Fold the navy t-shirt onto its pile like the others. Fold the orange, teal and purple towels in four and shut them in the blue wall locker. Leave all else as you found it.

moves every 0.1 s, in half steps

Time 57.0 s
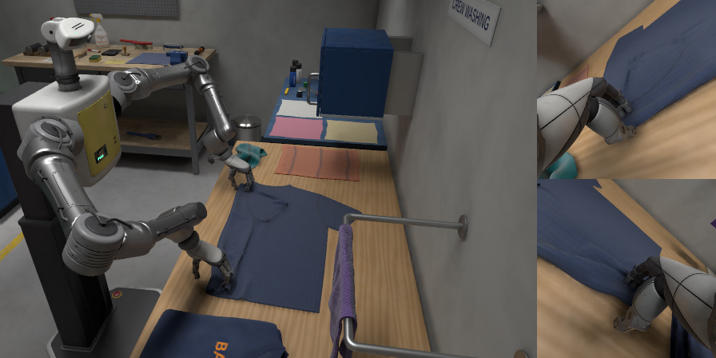C530 R458734490492600502599508490070t512508634i525596635m506594635r489594631e410643418 L474735623500600500401500511025t515469634i525428635m506429635r489433631e423629690

R463506501i500495500
R461506500i500495500m500498500
R457506499
R455504499
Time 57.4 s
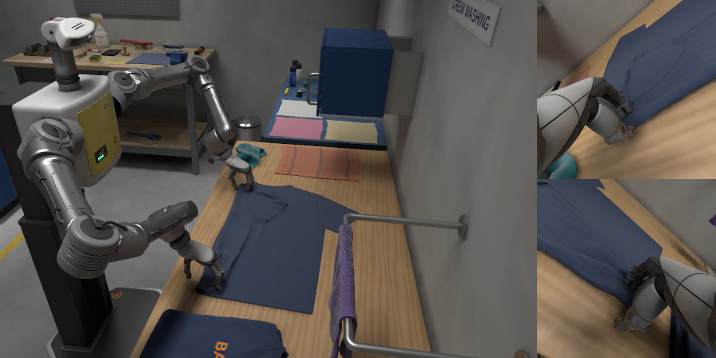C530 R451734491492600501599508490069t512508634i525594635m506593635r489594631e408643416 L474735623500600500401500511025t515469634i525428635m506429635r489433631e423629690

R454504501
R461504500
R469504499
R478504499
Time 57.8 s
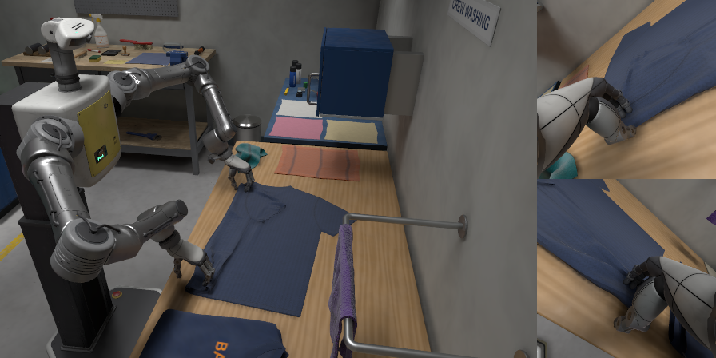C530 R444734491492600502599508490068t512508634i525593635m506593635r489594631e405644415 L474735623500600500401500511025t515469634i525428635m506429635r489433631e423629690

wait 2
Rm500500501
Rm500501500
R494502499t500502500i499497500m500498500r500498500 L498498500
R496496499t501506500i500494500m500495500r500495500 L498492500t500502500i500498500m500498500r500497500
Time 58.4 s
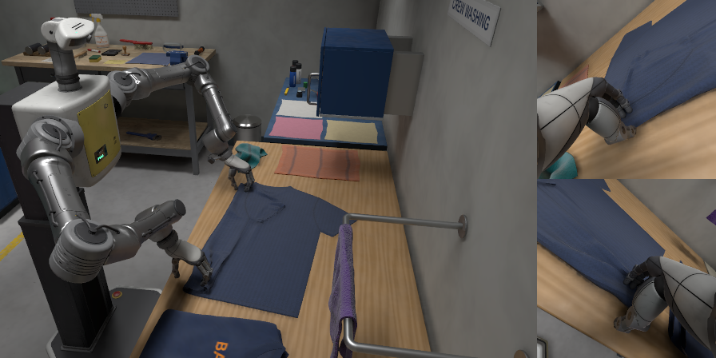C530 R442734491492600501599509490068t512509634i525593635m506593635r489594631e405644415 L474735623500600500401500511025t515469634i525428635m506429635r489433631e423629690

R498486500500500500500t501509500i500491500m500491500r500492500 L498482500t499505500i500496500m500494500r500492500
R500468498499500498500t502511500i500490500m500489500r500490500 L500466498t499507500i500494500m500493500r500489500
R502452499499500496500t500501500i500499500m500499500r500493500 L502450499t499506500m500494500r500491500
R507444498499500496500t500509499i499495499m500498499r500494500 L502442499
